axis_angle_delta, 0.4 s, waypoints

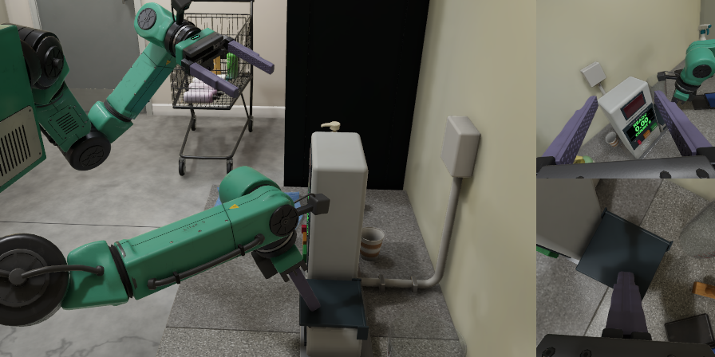R 552 94 88, 37 21 -90, 50 -87 1, 0. L 410 290 378, 87 -42 -26, -48 -85 -22, 80. Camera 611 -538 638, -18 87 -47, 98 20 0

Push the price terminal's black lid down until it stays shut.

right position: -0.3 -0.1 2.4; rotation: -0.37 0.93 0.00 2.4; gripper: 3.8
left position: 0.8 0.4 -0.4; rotation: -0.32 0.95 -0.05 0.3
